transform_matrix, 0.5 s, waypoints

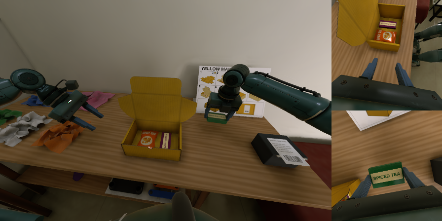R 536 -180 127, 19 -1 -98, -11 -99 -1, 84. L 407 321 162, 14 -57 -81, -99 0 -17, 50. Base. Camera 116 10 455, 80 9 -59, 11 -99 0
right matrix: 0.976 -0.106 0.188 0.536 -0.106 -0.994 -0.012 -0.180 0.189 -0.008 -0.982 0.127; gripper: 0.084
left matrix: -0.099 -0.985 0.140 0.407 -0.821 0.002 -0.571 0.321 0.563 -0.172 -0.809 0.162; gripper: 0.050
base: 0.000 0.000 0.000

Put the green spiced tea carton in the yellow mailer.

right matrix: 0.983 -0.047 0.178 0.463 -0.047 -0.999 -0.005 -0.099 0.178 -0.004 -0.984 0.126; gripper: 0.082
left matrix: -0.099 -0.985 0.141 0.407 -0.821 0.001 -0.571 0.321 0.562 -0.172 -0.809 0.162
